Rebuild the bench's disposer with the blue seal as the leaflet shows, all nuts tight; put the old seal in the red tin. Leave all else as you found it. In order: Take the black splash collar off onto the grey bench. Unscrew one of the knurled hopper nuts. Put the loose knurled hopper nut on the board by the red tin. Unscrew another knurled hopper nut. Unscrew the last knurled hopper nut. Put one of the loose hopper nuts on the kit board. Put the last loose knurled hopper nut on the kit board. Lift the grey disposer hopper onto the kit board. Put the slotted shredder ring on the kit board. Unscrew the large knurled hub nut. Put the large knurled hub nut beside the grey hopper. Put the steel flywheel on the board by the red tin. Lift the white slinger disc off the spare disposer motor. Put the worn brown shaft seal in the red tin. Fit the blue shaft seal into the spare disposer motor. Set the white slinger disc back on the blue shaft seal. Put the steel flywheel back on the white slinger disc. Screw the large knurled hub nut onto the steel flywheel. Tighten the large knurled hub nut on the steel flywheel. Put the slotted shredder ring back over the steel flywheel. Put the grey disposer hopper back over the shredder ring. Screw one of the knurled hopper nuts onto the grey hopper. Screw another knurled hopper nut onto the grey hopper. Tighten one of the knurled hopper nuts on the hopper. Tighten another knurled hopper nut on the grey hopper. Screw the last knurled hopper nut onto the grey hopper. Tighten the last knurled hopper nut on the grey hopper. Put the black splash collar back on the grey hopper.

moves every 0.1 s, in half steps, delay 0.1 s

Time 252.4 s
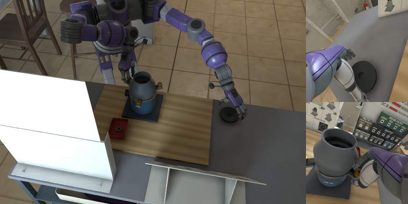C549 R477743503518598491459499409030t514528624i525572626m506575626r490543555e417670498 L606773471500600500432500573096t515521617i521385619m504385620r487384616e563709558

R465502533m500490497
R472502526i497487498
R479500481i497485497m500499500
R481500438i499491498m500501501r500500501
R498500443t500499500i500501500r500498505
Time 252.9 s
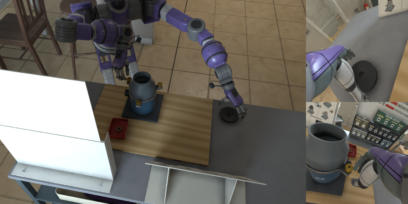C549 R469743499518598492459500409021t514528624i522563624m506566624r490543556e408670498 L606773471500600500432500573096t515521617i521385619m504385620r487384616e563709558

R522500473t501498500i501504501m500501501r500497506
R536500487500500500500r500498507
R537500485i501502501
R530500478t510500501e520498501
R523500479t514506501
